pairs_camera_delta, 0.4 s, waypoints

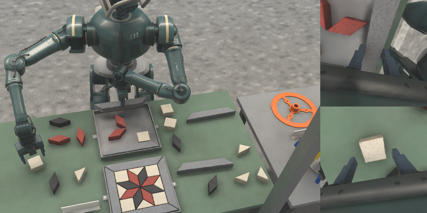R -576 232 1752, -5 65 76, 86 -35 36, 77. L -197 -24 1972, -5 66 75, -24 -74 63, 38. Base. Camera 1584, 6 -65 -76

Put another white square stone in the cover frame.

R: position x=-1 y=+14 z=+16 rotation rx=-0.3 ry=+0.0 rz=+0.0 | L: position x=-1 y=+11 z=+11 grip=-12
